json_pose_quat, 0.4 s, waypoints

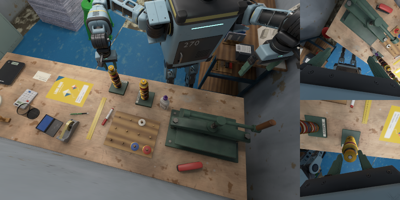R 87 -548 247, 1 1 -100, -9 -100 -1, 46. L 427 61 496, 0 0 -100, 0 -100 0, 110. Base. Camera 694 -418 985, -42 7 -91, 20 98 -1
{"right": {"position": [0.087, -0.548, 0.247], "rotation": [0.003, -0.999, 0.045, -0.002], "gripper": 0.046}, "left": {"position": [0.427, 0.061, 0.496], "rotation": [0.000, -1.000, 0.000, 0.000], "gripper": 0.110}, "base": [0.000, 0.000, 0.000]}

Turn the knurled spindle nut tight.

{"right": {"rotation": [-0.001, -0.928, -0.374, -0.002]}}
